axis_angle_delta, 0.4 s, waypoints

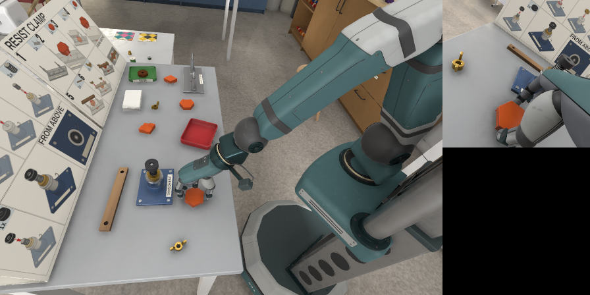R 259 469 16, -11 8 -99, 58 81 0, 29, tips 15 15 124, 15 73 125, 6 45 64. Base. Camera 26 618 539, 48 -45 -75, -58 -81 11

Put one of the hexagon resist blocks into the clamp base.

position: -0.2 0.2 -0.1; rotation: -0.23 -0.54 0.81 28.9; gripper: 1.3; thumb: 0.1 1.1 -0.2; index: 0.1 -1.1 -0.2; middle: 0.0 0.0 0.0
base: 0.0 0.0 0.0
